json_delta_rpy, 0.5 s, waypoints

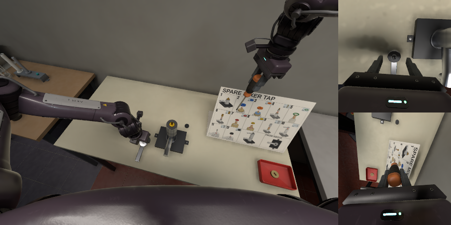R 501 -322 383, 0 0 -100, 100 2 0, 29. L 419 144 68, 19 -6 -98, -30 -95 0, 66. Base. Head 0 55. Camera 129 0 734, 57 0 -82, 0 -100 0

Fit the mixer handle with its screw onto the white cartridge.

{"right": {"position": {"x": -0.3, "y": -0.8, "z": -0.2}, "rotation": {"roll": 0.1, "pitch": 0.0, "yaw": 0.0}, "grip": 0.00}, "left": {"position": {"x": 0.6, "y": -1.0, "z": -49.2}, "rotation": {"roll": -0.2, "pitch": -0.9, "yaw": 0.5}}, "base": {"forward": 0.0, "left": 0.1, "turn_left": 0.0}}
